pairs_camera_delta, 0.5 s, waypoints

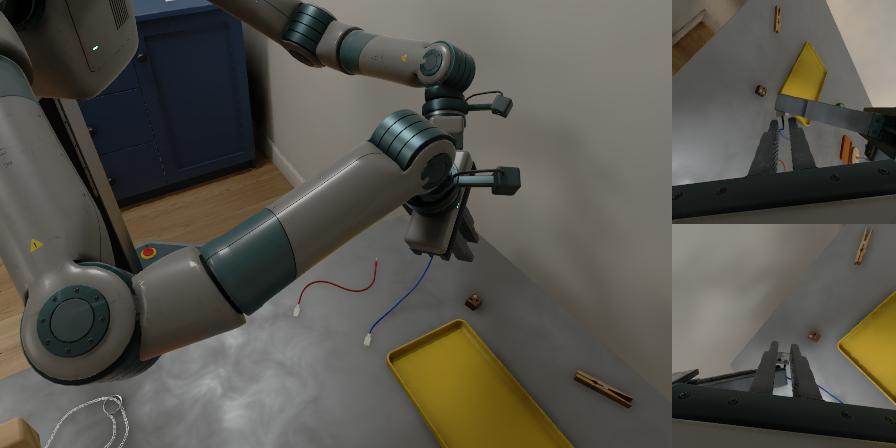R 193 32 671, 45 41 80, -34 90 -27, 19. L 162 17 688, -3 100 -7, -19 -7 -98, 16. Camera 583, 4 -72 -70

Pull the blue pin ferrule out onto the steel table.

R: position x=+0 y=+0 z=+0 grip=-19 | L: position x=+0 y=+7 z=+0 rotation rx=+0.0 ry=-0.1 rz=+0.0
